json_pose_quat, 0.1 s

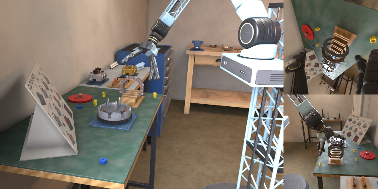R 581 -329 1025, 48 33 -82, -87 7 -48, 152, tips 0 -92 176, 30 122 159, 0 90 179, -30 125 157. Base. Camera 664 1191 1353, -7 -95 -30, -100 6 3
{"arm": {"position": [0.581, -0.329, 1.025], "rotation": [0.297, -0.681, 0.667, -0.059], "gripper": 0.152, "thumb": [0.000, -0.092, 0.176], "index": [0.030, 0.122, 0.159], "middle": [0.000, 0.090, 0.179], "ring": [-0.030, 0.125, 0.157]}, "base": [0.000, 0.000, 0.000]}

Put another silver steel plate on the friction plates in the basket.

{"arm": {"position": [0.574, -0.332, 0.990], "rotation": [0.294, -0.636, 0.714, -0.010], "thumb": [0.000, -0.093, 0.176], "index": [0.030, 0.125, 0.157]}}
